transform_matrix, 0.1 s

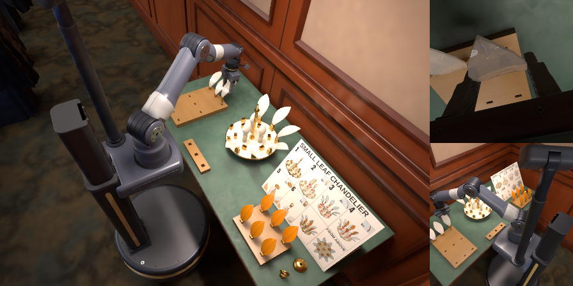R 585 254 109, -14 0 -99, -1 -100 0, 55. Base. Camera -55 -752 1096, 31 55 -78, 88 -48 1
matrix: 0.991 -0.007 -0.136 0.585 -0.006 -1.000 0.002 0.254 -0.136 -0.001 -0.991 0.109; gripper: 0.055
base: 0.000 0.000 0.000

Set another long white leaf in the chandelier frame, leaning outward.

matrix: 0.981 0.141 -0.135 0.575 0.140 -0.990 -0.020 0.241 -0.137 0.000 -0.991 0.139; gripper: 0.030
